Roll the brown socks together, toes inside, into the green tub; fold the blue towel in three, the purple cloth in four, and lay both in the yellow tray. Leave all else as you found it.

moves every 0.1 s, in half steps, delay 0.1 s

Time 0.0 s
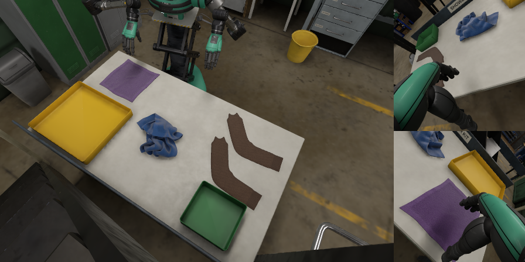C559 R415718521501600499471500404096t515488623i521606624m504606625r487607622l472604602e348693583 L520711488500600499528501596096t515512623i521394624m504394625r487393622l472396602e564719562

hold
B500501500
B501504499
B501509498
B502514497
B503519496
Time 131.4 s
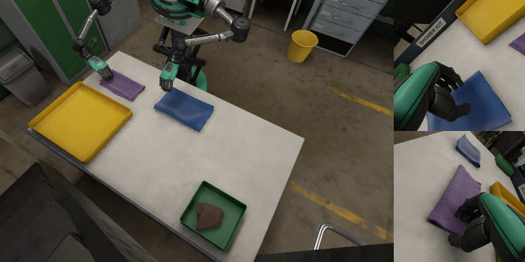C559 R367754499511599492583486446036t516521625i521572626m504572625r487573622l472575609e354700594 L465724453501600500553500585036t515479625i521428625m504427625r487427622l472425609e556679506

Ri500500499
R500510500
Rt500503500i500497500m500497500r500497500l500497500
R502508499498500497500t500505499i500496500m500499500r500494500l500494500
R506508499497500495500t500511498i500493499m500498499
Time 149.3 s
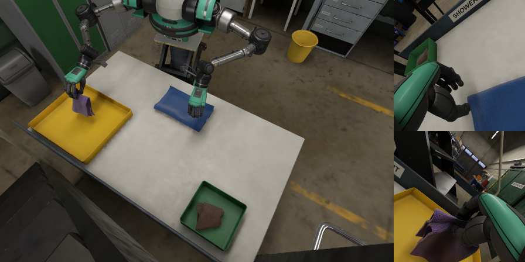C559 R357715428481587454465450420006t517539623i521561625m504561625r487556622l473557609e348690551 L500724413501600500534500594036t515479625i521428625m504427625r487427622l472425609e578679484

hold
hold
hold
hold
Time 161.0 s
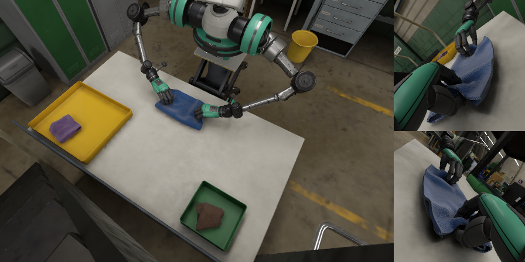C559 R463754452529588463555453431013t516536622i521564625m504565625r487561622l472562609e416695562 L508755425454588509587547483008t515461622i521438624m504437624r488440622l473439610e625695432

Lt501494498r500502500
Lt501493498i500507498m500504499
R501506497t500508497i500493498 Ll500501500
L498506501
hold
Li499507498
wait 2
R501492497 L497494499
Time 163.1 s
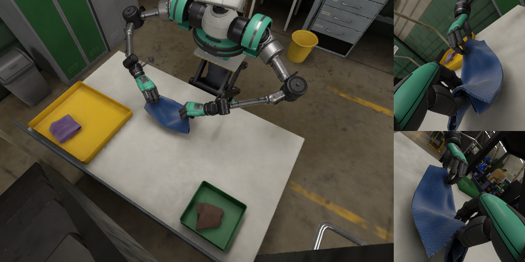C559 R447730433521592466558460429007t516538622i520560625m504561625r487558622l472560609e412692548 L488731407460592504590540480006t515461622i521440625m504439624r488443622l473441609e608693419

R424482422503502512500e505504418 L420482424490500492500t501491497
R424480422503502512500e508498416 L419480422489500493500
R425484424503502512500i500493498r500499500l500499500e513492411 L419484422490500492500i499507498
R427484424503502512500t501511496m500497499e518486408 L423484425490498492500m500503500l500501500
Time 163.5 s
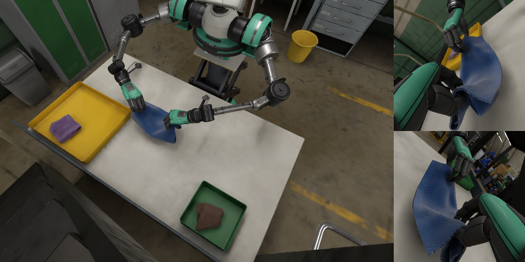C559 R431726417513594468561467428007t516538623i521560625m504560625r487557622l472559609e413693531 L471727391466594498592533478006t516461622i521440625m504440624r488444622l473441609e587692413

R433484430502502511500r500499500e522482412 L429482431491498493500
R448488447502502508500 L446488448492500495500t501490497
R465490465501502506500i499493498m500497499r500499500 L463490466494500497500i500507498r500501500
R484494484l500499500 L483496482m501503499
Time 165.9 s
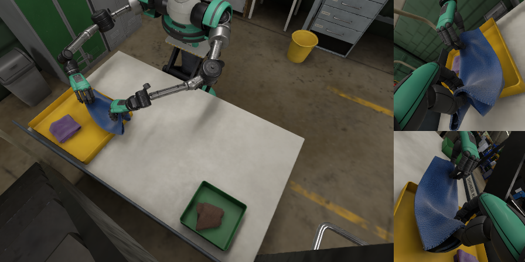C559 R366723430505595471562474426006t516538623i521558625m504559625r487554622l472556609e373689538 L407723405472596492594526477005t516461624i521441625m504441625r488447622l472445609e517688440

B501444500
B501450500
L503498498 B500457500
B500466500
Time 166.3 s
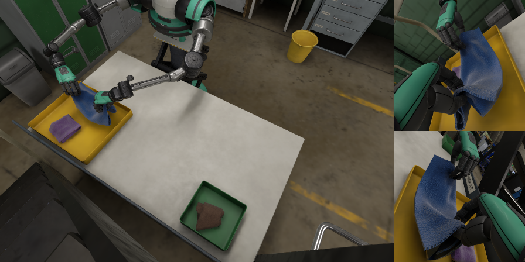C559 R347723442505595471562474426006t516538623i521558625m504559625r487554622l472556609e353689550 L387724416472596492594525477005t516461624i521441625m504441625r488447622l472445609e497688452

B500476500
B500485500
hold
hold
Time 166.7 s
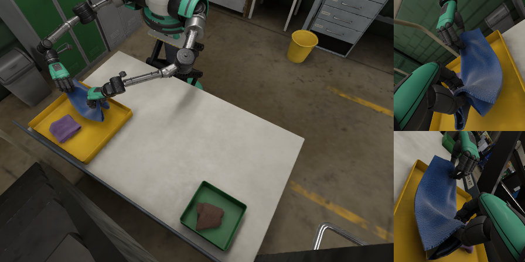C559 R339723446505595470562474426006t516538623i521558625m504559625r487554622l472556609e344689556 L379723421472596492594525477005t516461624i521441625m504441625r488447622l472445609e487688458

hold
hold
hold
hold
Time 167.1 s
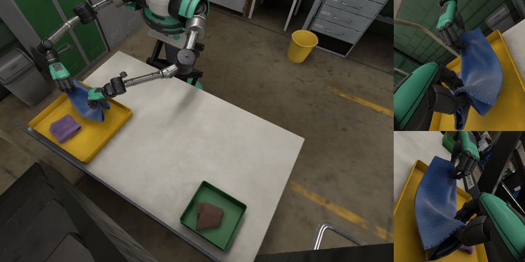C559 R340723446505595471563474426006t516538623i521558625m504559625r487554622l472556609e344689556 L380723421472596492594526477005t516461624i521441625m504441625r488447622l472445609e487688458

hold
hold
hold
hold
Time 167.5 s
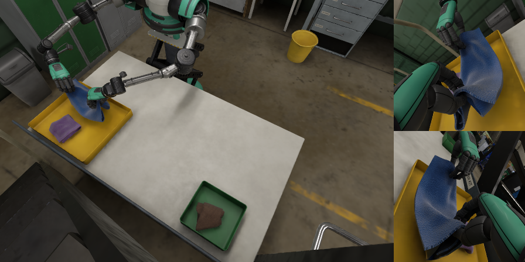C559 R340723446505595471562474426006t516538623i521558625m504559625r487554622l472556609e344689556 L380723421472596492594526477005t516461624i521441625m504441625r488447622l472445609e487688458

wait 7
R498508497 L501508497
R494522494498500501500 L498520492498500501500
R491540489497500502500 L496538486497500502500
R489554486497500502500 L496552481495498503500
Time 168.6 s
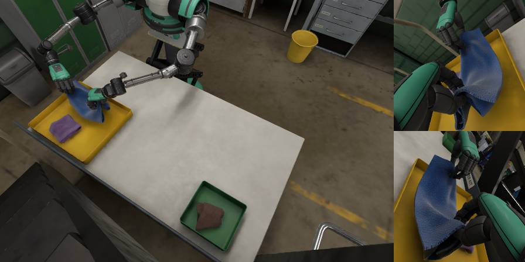C559 R339725445505595470563474426006t516538623i521558625m504559625r487554622l472556609e344690555 L380725420472596491594526477005t516461624i521441625m504441625r488447622l472445609e486689459

R489562490497500502500 L499560487
R493564500 L506562494
R499560510 L511558503
R503556517 L515554510
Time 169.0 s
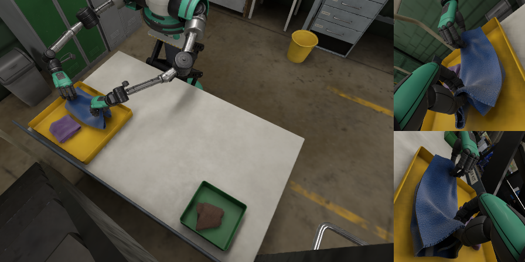C559 R337737443504595468563473427006t516538623i521558625m504559625r487554622l472556609e347695552 L380737417471595489594526477005t516461624i522441625m504441625r488447622l472445609e485694461

R502550520501500502500 L515550510
R499544517503500501500 L514546508
R498534513 L512534505502500499500e506510503
R498524508t501513496 L508522502e504504500
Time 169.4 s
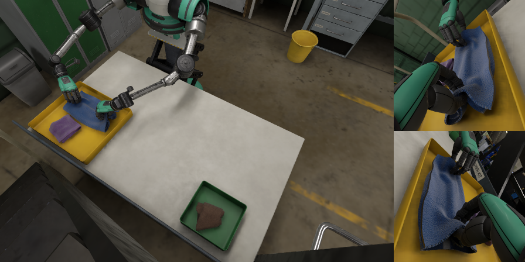C559 R337748447503595469563474427006t516538623i521558625m504559625r487554622l472556609e348700555 L382748419471595489594526477005t516461624i521441625m504441625r488447622l472445609e487700462

R497510506t500505498i500498499m500502499r500505500l500505501 L507512500t500496498i499503499m500499500r499494500l499494501e504502500
R494504506t499491500i500509500m500511500r500515500l499514501 L506508499t499510500i499492500m500490500r500488500l499487501e504504500
R493500504t499481501i500516500m500515500r500520500l500516501e497492499 L507500496t499520501i500484500m500485500r500477500l498480500e504500500
R493500504t499479501i500517500m500515500r501515500l500516500 L507500496t499521501i500483500m500484500r500482500l500486500e503500501
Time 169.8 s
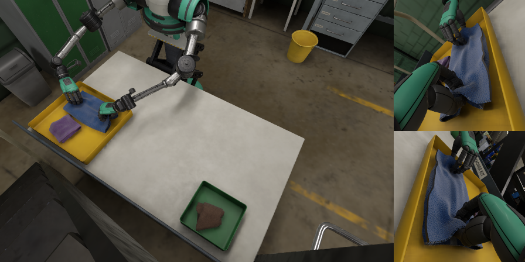C559 R337751448503595469563474427010t516536623i521561625m504563625r487559622l472561610e348701555 L384751419471595490594526477009t516463623i521439625m504438625r487442622l472440610e488700462

R493498504m500509500r501514499l501510499 L507498496i500489500m500487500r500488500l501491499e504498500
R496496505t500494500i500504500m500503500r500506500l501507499 L507498496t500506500i500496500m500495500l502494499
R494494506t500499500r500503500 L507494496t500501500m500499500
R492488507 L510488497m500502500
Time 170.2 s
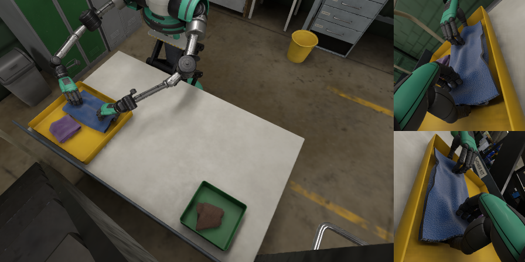C559 R335751449503595469563474427045t515517624i521577625m504577625r488578621l472577609e347700556 L385751418471595490594526477045t515483624i521423625m504422625r487424622l472424610e489700462

R493474511r500499500 L516474500
R495458519 L521458504
R502436531 L526436517
R511420542 L532420527
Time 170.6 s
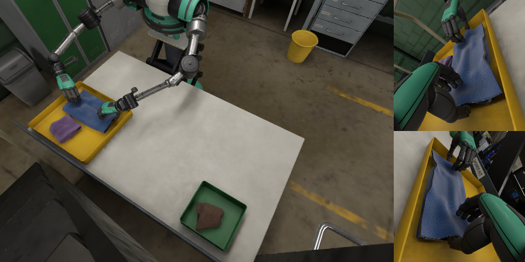C559 R334746451503595469563474427044t515517624i521577625m504576625r488577622l473579609e345699559 L388746418471595490594526477044t515483624i521423625m504423625r487424622l473422609e493699460

R520412553 L539412542e571462486
R529416562e470466576 L543416553e574460491
R538428573501500497500e474466585 L549428566e578466498
R543440581e480468591 L554440575e579472504
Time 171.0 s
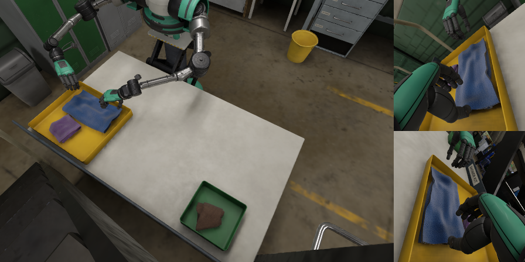C559 R337729462503595469563474427044t515517624i521577625m504576625r488577622l473579609e339693573 L396730426471595489594526477044t515483624i521423625m504423625r487424622l473422609e507692458

R548452585 L555452581e578476510
R546456582 L553456578e568476513
R535468563 L541468562
R524480541 L527480542
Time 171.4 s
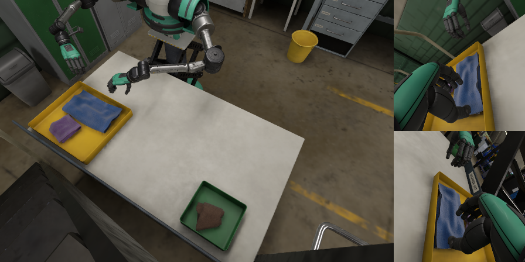C559 R347719478503595469563474427044t515517624i521577625m504576625r488577622l473579609e336686592 L406719441471595489594526477044t515483624i521423625m504423625r487424622l473422609e523686459

R511492519 L511490519
R503498505
L499500498
hold
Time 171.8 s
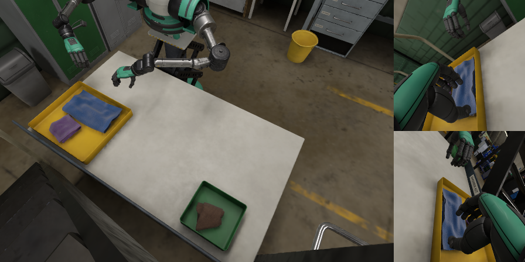C559 R350716484504595469563474427044t515517624i521577625m504576625r488577622l473579609e336684598 L410716447471595490594526477044t515483624i521423625m504423625r487424622l473422609e527685461

hold
hold
hold
hold
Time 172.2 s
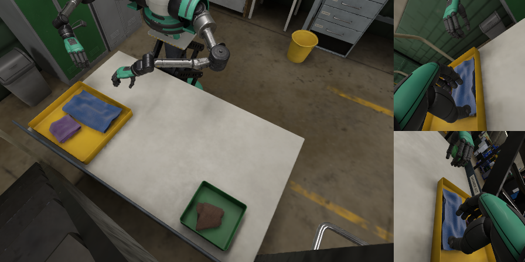C559 R350716484504595469563474427044t515517624i521577625m504576625r488577622l473579609e336684597 L410716447471595490594526477044t515483624i521423625m504423625r487424622l473422609e527685461

hold
hold
hold
hold
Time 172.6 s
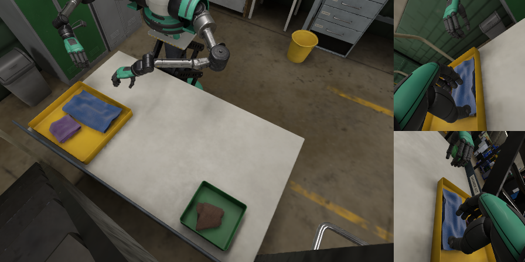C559 R350716484504595469563474427044t515517624i521577625m504576625r488577622l473579609e336684597 L410716447471595490594526477044t515483624i521423625m504423625r487424622l473422609e527685461

hold
hold
hold
hold
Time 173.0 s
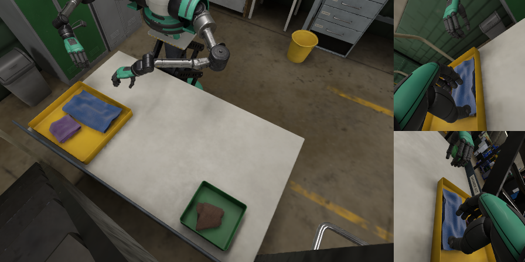C559 R350716484504595469563474427044t515517624i521577625m504576625r488577622l473579609e336684597 L410716447471595490594526477044t515483624i521423625m504423625r487424622l473422609e527685461

done
